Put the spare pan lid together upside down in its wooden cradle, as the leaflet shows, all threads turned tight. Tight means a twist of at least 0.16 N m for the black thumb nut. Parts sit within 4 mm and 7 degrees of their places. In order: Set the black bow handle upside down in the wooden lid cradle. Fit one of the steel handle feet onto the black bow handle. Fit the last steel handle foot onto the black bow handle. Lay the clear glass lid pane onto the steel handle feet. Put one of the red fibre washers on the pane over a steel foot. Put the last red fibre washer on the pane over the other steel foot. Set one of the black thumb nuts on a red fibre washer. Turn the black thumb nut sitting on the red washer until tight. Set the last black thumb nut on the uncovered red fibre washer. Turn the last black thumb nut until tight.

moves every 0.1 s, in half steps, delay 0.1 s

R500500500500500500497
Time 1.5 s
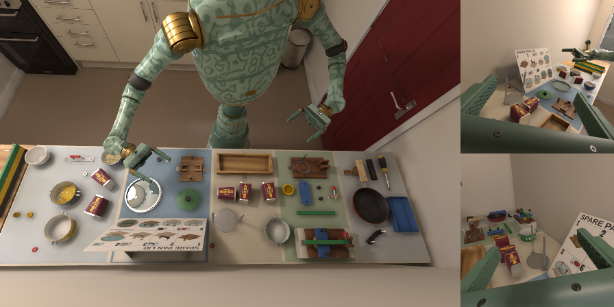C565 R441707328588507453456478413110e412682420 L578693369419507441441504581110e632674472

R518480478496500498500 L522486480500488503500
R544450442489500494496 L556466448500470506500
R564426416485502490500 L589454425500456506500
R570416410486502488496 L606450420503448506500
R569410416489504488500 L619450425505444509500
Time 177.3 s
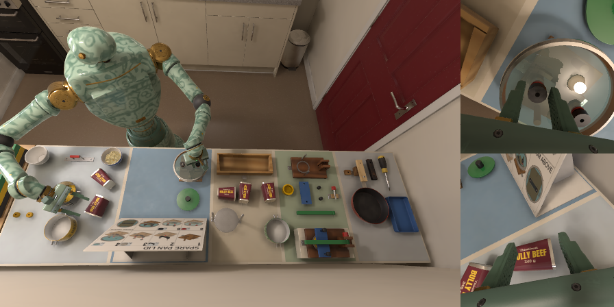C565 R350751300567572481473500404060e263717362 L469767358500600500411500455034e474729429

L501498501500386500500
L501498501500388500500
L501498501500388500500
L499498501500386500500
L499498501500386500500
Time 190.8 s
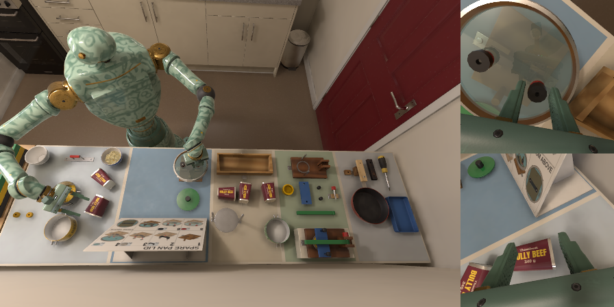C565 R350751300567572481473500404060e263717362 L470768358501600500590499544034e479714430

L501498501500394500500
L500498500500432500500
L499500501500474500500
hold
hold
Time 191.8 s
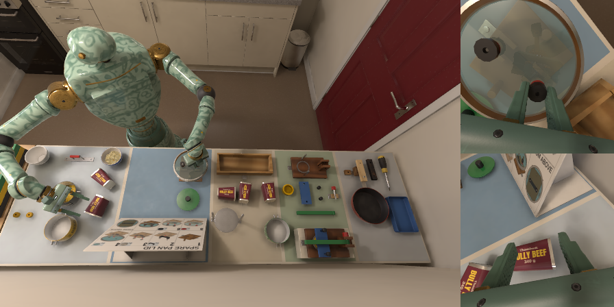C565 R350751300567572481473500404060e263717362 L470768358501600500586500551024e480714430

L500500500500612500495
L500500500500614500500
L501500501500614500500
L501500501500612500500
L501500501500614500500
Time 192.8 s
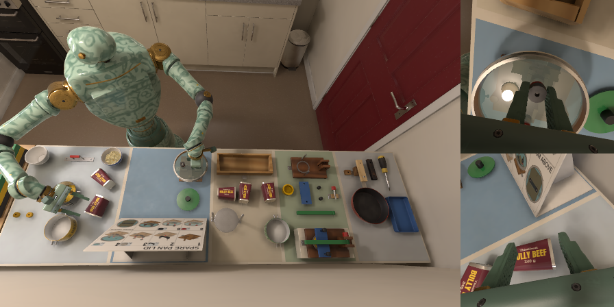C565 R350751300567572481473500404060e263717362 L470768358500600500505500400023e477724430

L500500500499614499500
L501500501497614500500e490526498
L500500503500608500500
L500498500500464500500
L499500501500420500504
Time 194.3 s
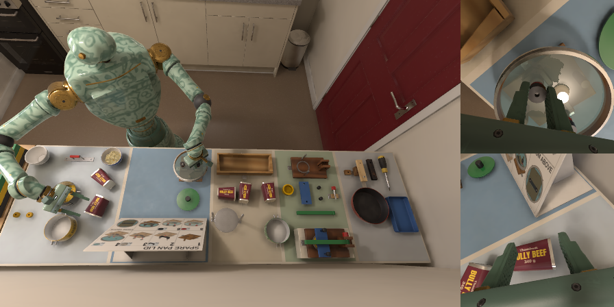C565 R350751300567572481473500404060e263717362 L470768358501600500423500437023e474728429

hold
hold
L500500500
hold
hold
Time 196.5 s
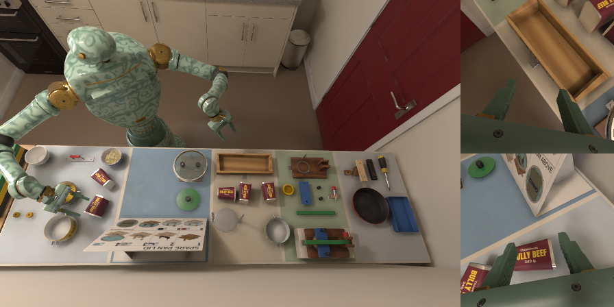C565 R350751300567572481473500404060e263717362 L512745392550582472429521433059e496725474

L539492532492500486500e498502548
L518496516
L505498506
hold
hold
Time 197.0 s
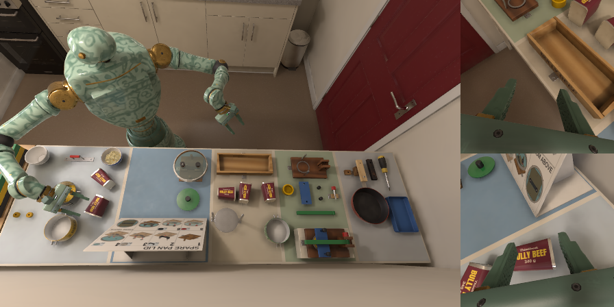C565 R350751300567572481473500404060e263717362 L521743399559574467431524432059e496726486

L500500500
hold
hold
hold
hold
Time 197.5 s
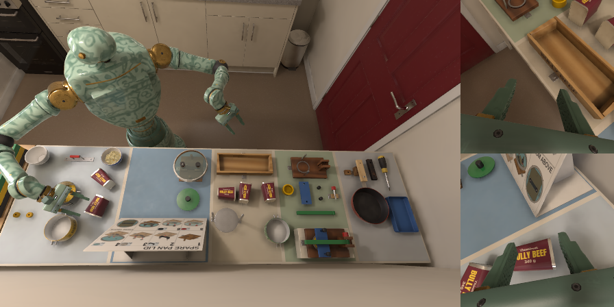C565 R350751300567572481473500404060e263717362 L522743399559574467431525432059e496726486

hold
hold
hold
hold
hold
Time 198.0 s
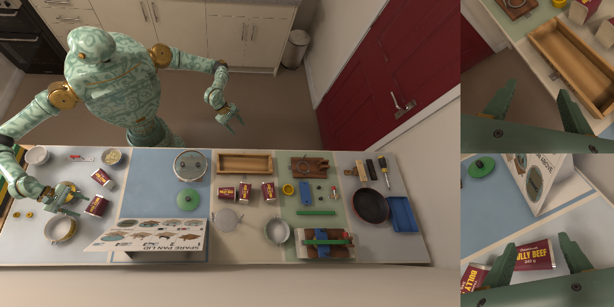C565 R350751300567572481473500404060e263717362 L522743399559574467431525432059e496726486

done
